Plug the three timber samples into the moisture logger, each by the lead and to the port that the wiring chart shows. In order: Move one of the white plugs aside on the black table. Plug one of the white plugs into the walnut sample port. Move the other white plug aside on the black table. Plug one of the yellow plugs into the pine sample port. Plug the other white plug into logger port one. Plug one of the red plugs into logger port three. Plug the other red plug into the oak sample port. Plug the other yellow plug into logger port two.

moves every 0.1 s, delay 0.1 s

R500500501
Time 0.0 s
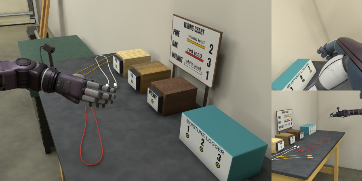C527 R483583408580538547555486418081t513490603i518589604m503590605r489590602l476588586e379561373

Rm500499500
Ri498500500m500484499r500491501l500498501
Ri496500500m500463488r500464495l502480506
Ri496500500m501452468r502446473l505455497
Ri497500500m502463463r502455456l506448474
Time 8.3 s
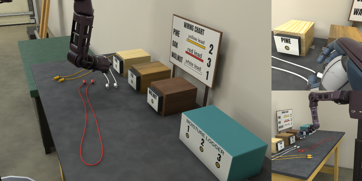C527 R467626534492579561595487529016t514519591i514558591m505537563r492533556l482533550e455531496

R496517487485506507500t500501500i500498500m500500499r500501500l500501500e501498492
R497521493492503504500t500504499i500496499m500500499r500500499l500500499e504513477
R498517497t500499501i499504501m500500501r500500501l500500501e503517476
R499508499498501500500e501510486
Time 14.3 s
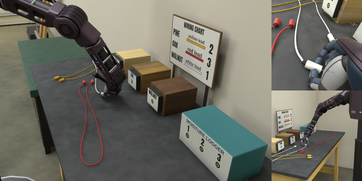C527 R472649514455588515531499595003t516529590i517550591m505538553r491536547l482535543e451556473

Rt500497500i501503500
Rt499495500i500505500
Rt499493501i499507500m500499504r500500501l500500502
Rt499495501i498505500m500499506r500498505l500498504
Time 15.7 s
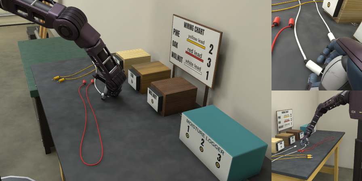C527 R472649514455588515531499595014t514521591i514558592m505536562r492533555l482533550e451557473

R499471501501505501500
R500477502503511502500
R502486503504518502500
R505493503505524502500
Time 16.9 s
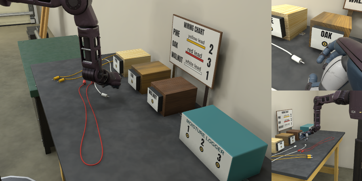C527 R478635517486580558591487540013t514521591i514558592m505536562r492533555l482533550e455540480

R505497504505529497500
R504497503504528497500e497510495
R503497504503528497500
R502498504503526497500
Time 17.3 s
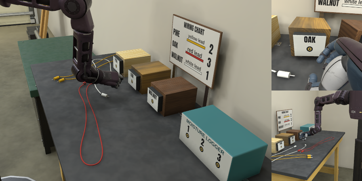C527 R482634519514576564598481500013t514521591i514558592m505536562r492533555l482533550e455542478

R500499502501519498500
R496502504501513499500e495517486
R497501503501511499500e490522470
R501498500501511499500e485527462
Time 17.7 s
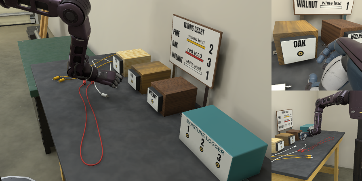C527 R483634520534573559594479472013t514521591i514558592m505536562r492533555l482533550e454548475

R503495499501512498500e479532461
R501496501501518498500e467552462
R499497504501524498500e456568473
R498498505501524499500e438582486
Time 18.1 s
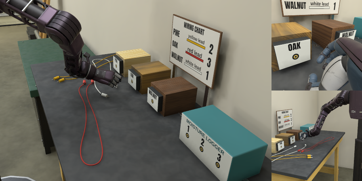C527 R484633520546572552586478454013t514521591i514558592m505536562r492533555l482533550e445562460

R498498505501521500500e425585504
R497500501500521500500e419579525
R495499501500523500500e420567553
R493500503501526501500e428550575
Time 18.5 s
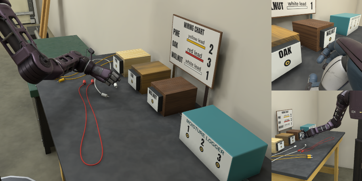C527 R484632520560572535567479429013t514521591i514558592m505536562r492533555l482533550e417595460

R492501505501528502500e442530587
R491501505501529502500e458512589
R490499505502529502500e471497586
R489499504503529503500e481486580
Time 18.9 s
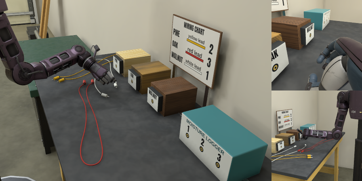C527 R481633520566574512536483409014t514521591i514558592m505536562r492533555l482533550e393609492

R489498504504529503500e491477574
R488498504504529503500e499470569
R489498504505528503500e507465561
R489498503506529502500e514461555
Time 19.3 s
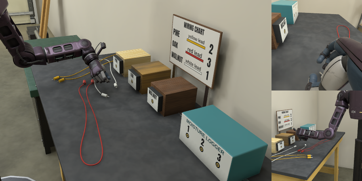C527 R476633521562578490499489401014t514521591i514558592m505536562r492533555l482533550e387601522

R490497502506529501500e520458547
R490498502506528501500e525458538
R491501502505525501500e527463527
R493505501504521500500e526472516
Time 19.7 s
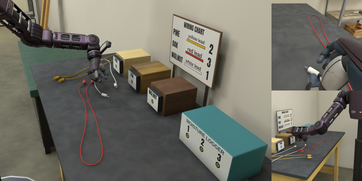C527 R471634522551582475461497408014t514521591i514558592m505536562r492533555l482533550e393585541

R496512501503513500500e521484506
R498515500502506500500e515493500
R499511499e509498498
R499503499
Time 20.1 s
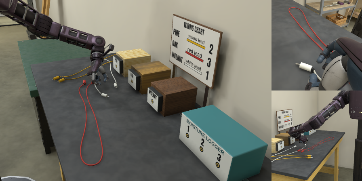C527 R469639522545584469443500418014t514521591i514558592m505536562r492533555l482533550e401578545

hold
hold
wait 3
R500499498
hold
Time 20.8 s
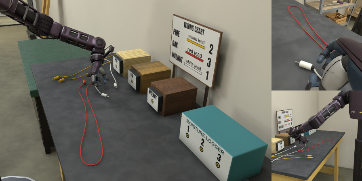C527 R469640522545584469443500418014t514521591i514558592m505536562r492533555l482533550e401577545

hold
hold
R501503492
R503508484499499499500e505501497
R504511480e507500497
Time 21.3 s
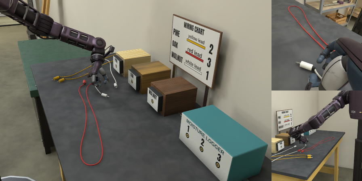C527 R469640521545584469443500418014t514521591i514558592m505536562r492533555l482533550e402578545

R503511484e507498497
R502510489500499500500e507500496
R500510495e506501496
R499511498e506503495
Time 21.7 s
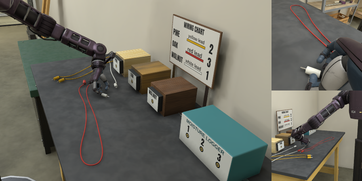C527 R471645514546583469444500417014t514521591i514558592m505536562r492533555l482533550e405578543

R499510499t500505500i500495500e506503495
R499507499e505502496
R499504499i501495500
Ri501495500
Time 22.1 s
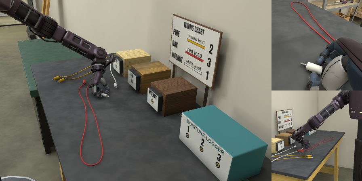C527 R471649514546583469445500417009t514524591i515554592m505536562r492533555l482533550e407579542

Ri501495500
R500500500t500501500i500495500
Rt501503500i500501500
Rt501502498i500497498
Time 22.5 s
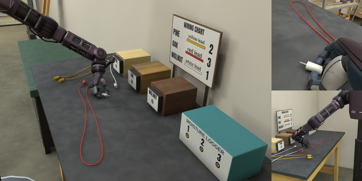C527 R471649514546583469445500417005t514526591i515550592m506536562r492533555l482533550e407579542

R499497500t501507496i501492495m500500498r500501498l500500498
R499492499t502512493i503486492m500500497r500500497l501500498
R499487499t501514492i503485491
R499485500t501511495i502489494m500500497r500500498l501501498
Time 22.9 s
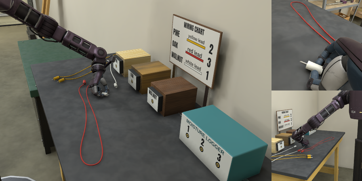C527 R471648514546583469445500417003t515527590i515548591m506536560r492534554l482533548e406578542

R499481500t500506498i501493498m500500497r500500498
R499476499i500493497r500500498l500500498
R499475499m500500497r500500498l500500498
R498478500t502507497r500500498
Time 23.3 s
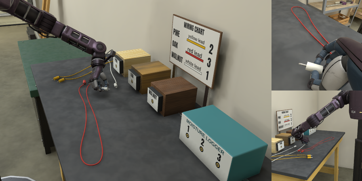C527 R471641514546583469445500417003t514527590i516548592m506537556r492534551l482533546e404574546

R499485500
Rm500501498r500501498l500501498
hold
R499499499
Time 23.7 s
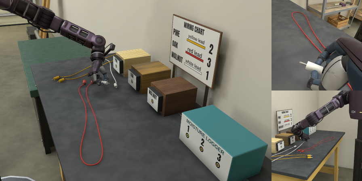C527 R471635514546583469445500417003t515527590i515548592m506537554r492534549l482534545e403571549

hold
Rr500501499l500501499
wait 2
R500498497499494499500
R502496493498488499500
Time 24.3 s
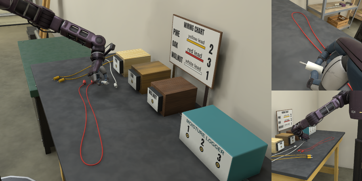C527 R471634514546583469445500417003t515527590i515548592m506538553r492535547l482535543e403571549

R503494490496482499500
R505493488495478498500
R505493487495475497500i502492495r499501499
R506493486495473497500
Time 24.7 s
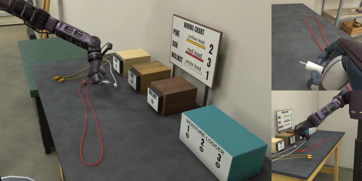C527 R473633511553581477465496406003t515527590i515548592m506538553r492535547l482535542e396572550

R507492484496473497500t501510496i502490494
R509493483497473497500t501511495i502489493
R510495483498478498500t501513494i502488492
R512493478497484498500t501514493i503487492e552453509
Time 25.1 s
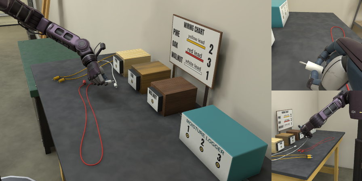C527 R477630506562578495502492400003t515527590i515548591m506538553r491536547l482535542e390572552

R511495480499487500500t501516492i503486491e579432501
R510502486502486502500t502516492e579440486
R519506478505485506500e575463465
R530508466509486511500e575475448
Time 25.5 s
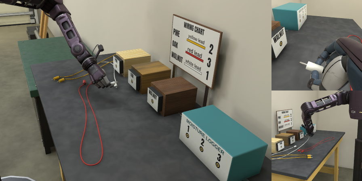C527 R482629499562578507523490403002t514527590i516548591m506538553r491536547l482535542e415552552

R536512459511490515500e573479433
R537514458511494517500e560484430
R534511465508496515500e538495445
R528507475505497511500e520507463
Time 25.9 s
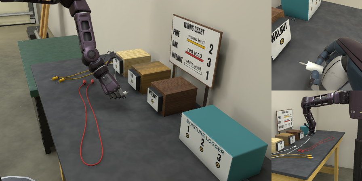C527 R495635485544586526537509407002t514528590i516548591m506538553r491536547l482535542e442543529

R525506486503498507500e507518480
R526507496502499505500e500525489
R526507503501499503500e496528494
R523506507e496524495
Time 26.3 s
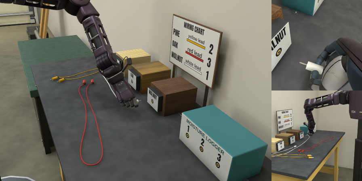C527 R506638479532589532538519409002t514528590i516548591m506538553r491536547l482535542e447549518

R515504507e497518496
R506501504500501500500e498510498
Rt503514493i503487492
Rt502509496i501491495
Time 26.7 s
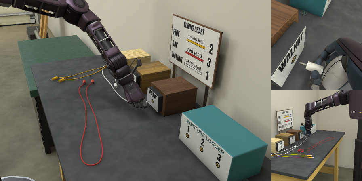C527 R513640481531589533538520410002t514528590i516548591m506538553r491536547l482535542e445556517

Rt502506497i501494497
hold
hold
hold
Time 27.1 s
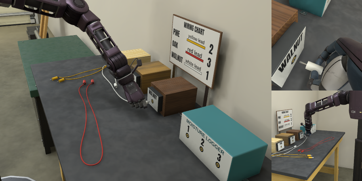C527 R513640481531589533537520409004t515526590i515548591m506538553r491536547l482535542e445556517

R497499501
hold
hold
hold
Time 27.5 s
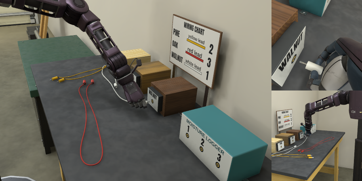C527 R513640481531589533537520409004t515526590i515548591m506538553r491536547l482535542e445556518

R501499500500499499500
R503500501500498499500e498507498
R503500502e498508498
R502499502e498507499
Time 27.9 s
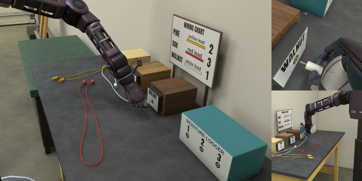C527 R514641481531589533539520410004t515526590i515548591m506538553r491536547l482535542e445557518

R502499502e498506499
R502499502e499506498
R503499502e499506498
R502499501e499506498
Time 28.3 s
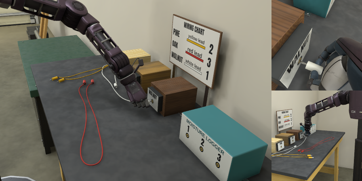C527 R516640482531589533539520410004t515526590i515548591m506538553r491536547l482535542e444560518

R501499501
hold
hold
Rt500509497i502492496
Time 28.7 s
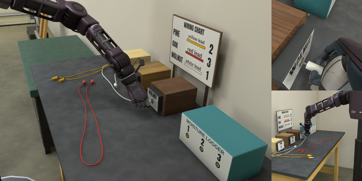C527 R516640483532589533539520410004t515527590i515548591m506538553r491536547l482535542e443561518

R500499501t501514494i503488493
R502499503t501516492i503485491e499505498
R503499504t502518490i503484489e498507498
R504499505t503519489i504482487e497508498
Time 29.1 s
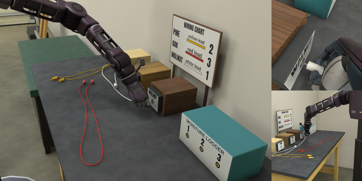C527 R517640483531589533539520410002t513528590i515548591m506538553r491536547l482535542e443562517

R504499505e498507498
R504500505e498507497
R504500505t504518490e498507497
R504500506e498507497
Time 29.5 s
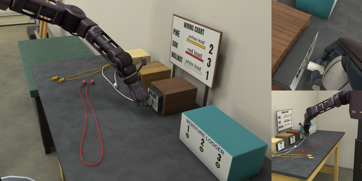C527 R518640483532589533539520410002t512529589i516548591m506538553r491536547l482535542e442564517

R505500506e498507497
R506500506e498507496
R506500506e498506496
R504499505e498506497
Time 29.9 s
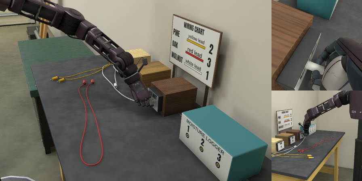C527 R520640484531589533539520410002t512528589i516548591m506538553r491536547l482535542e441567516

R502499504e498506499
R499500502e497505501
R497500501e496504502
R496500500e496505502
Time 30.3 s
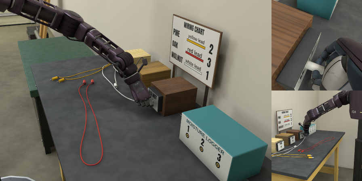C527 R519640484532589533539520410002t513528589i516548591m506538553r491536547l482535542e440569516

R495499500e496505502
hold
Rt503516491i504483489
Rt503518490i504482488
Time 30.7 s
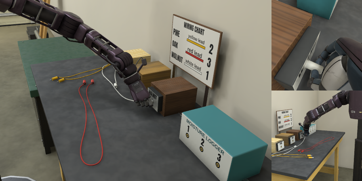C527 R519640484532589533539520410002t515528590i516548591m506538553r491536547l482535542e439570517

hold
Rt501514492i503486491
Rt500505498i501495498
Rt500499500i500501500
Rt500497500i500503500
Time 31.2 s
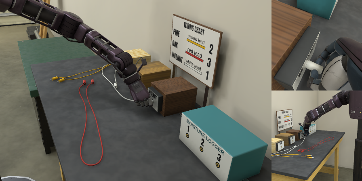C527 R519640484531589533539520410003t515527590i516548591m506538553r491536547l482535542e439570517

Rt500495500i499504499
Rt499490500i499511499m500499504r500499503l500499503
Rt499493501i498511500m500499506l500499502
Rt499497500i499507500m500499507r500498506l501498505
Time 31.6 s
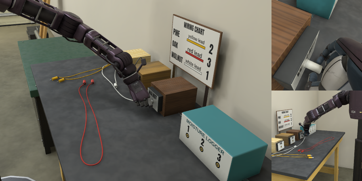C527 R518640484531589533539520410014t515520590i515556591m506537555r491536548l481535544e438570518

R499498500i499501501m500500505r500499503l500499502
R496489498m500500504l501498503e498499505
R492479497i500499500r500500502l501499502e494499512
R484473494r500500503l501499502
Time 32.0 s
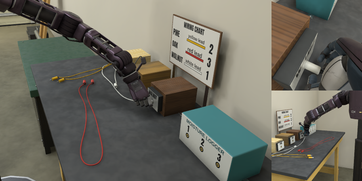C527 R518638483531589533539520410017t514519590i514560592m506536562r491534552l482533547e438570518

R478474492r500500502
R477478491r500500502l500500501
R481483492
R489490495
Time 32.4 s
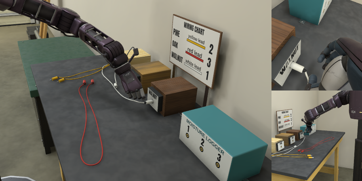C527 R510628480532589533539520410016t514519590i514560591m506536562r491534555l482532549e435568526

Rl500501501
hold
hold
hold
R494498507500495498500
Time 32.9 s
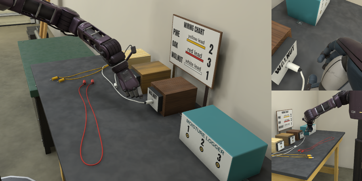C527 R508627479531589533539520410016t514519590i514560591m506536562r491534555l482533550e434568528

R490497515499489495500t500503499i500497499m500500499l501500499
R485495524498482493500t500501500i500500501m499500500l501500500
R482494530497478491500t500504499i500496499m500500499r500500499l500500499
R480494533498476490500t500500501i500500501m500500501r501500500l500500501
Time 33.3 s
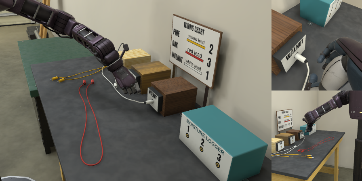C527 R504625486531587537556515418014t514521590i514559591m505536562r491534555l482533550e428571532

R479496535499475490500t500503500i501496499m500500499r500500499l500500499
R479497535500473492500t500499501i500501501m500500501r500500501l500500501
R479500536500472493500
R479503536500472495500
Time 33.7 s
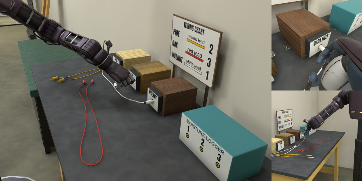C527 R496624501527585546582505444012t514522590i515557591m505536562r492534555l482533550e414582535

R479506536500473496500
R479509536499472498500
R479511536497472499500
R479513536496473500500
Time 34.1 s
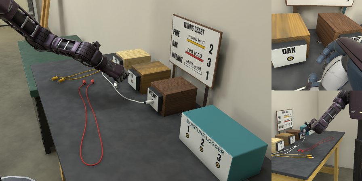C527 R487626516511585552598500479013t514521591i514558592m505536563r492534556l482533550e404590533

R480515535496474500500e490508494
R482517531497477500500
R486518525497481500500
R490520516498488500500
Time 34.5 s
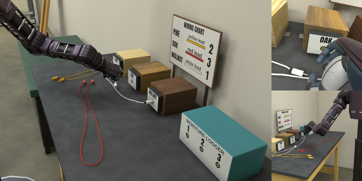C527 R479633529494588548599499514013t514521591i514558592m505536563r492534556l482533550e398594530

R495519507499494500500
R498512502
hold
hold
